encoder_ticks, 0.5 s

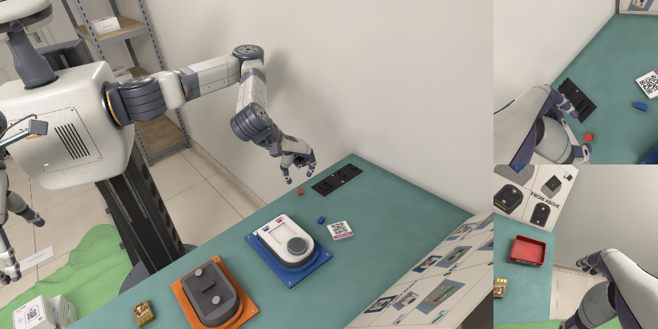R joints 111 16 -86 114 -104 96 -83, 450 36 268, 0 0 -100, 100 0 0, 96, tips 15 -12 123, 21 106 124, 4 106 125, -13 107 122, -28 104 102. L joints 98 122 -106 134 47 -100 110, 222 577 85, 0 -1 -100, 16 -99 1, 28, tips 15 -16 125, 15 -74 126, 7 -44 74, -10 -40 66, -22 -39 59. Torso joints 632. Base. Camera 864 425 631, -81 2 -59, 15 97 -17
3308,2227,1075,3350,862,3143,1107,96,15,-12,123,21,106,124,4,106,125,-13,107,122,-28,104,102,3158,3434,846,3570,2579,910,3303,28,15,-16,125,15,-74,126,7,-44,74,-10,-40,66,-22,-39,59,632,0,0,2048

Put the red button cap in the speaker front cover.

3307,2228,1074,3353,860,3144,1110,96,15,-12,123,21,106,124,4,106,125,-13,107,122,-28,104,102,3129,3478,732,3566,2474,1030,3321,19,15,-21,124,15,-72,125,7,-44,74,-11,-40,66,-21,-38,59,633,0,0,2048
